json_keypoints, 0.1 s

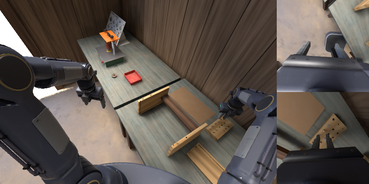R 575 -423 99, -1 0 -100, 0 -100 0, 20. L 392 320 281, -1 1 -100, 0 -100 -1, 86. Base. Head 12 49. Camera 50 15 841, 64 14 -76, 21 -98 0
{"right": {"points": [575.8, -423.2, 219.4, 574.7, -402.9, 99.5, 574.9, -443.0, 99.4]}, "left": {"points": [392.6, 319.0, 400.6, 391.8, 267.1, 280.1, 391.9, 372.9, 281.0]}, "base": [0.0, 0.0, 0.000], "head": [0.208, 0.858]}

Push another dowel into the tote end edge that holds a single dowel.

{"right": {"points": [579.8, -428.7, 196.3, 579.3, -408.8, 76.3, 579.4, -448.9, 76.3]}, "left": {"points": [392.7, 319.3, 400.4, 391.9, 267.3, 280.0, 392.0, 373.1, 280.8]}}
